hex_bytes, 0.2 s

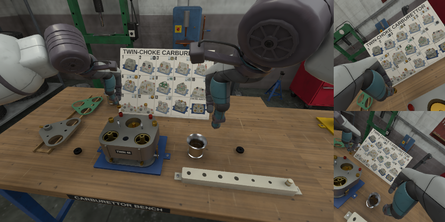R 117 240 318, 0 100 0, 2 0 100, 23, tips 21 28 153, 22 88 155, 8 54 93. L -196 305 506, 1 100 8, -10 8 -99, 0, tips 21 -46 153, 25 -69 155, 8 -54 82. Camera 1284, -1 59 81, 100 1 0

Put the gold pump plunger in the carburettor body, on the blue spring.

800801800800800800CD380080080080080080080080080083C86C68C80B80F834FFF8008008008008008008007FF7F4
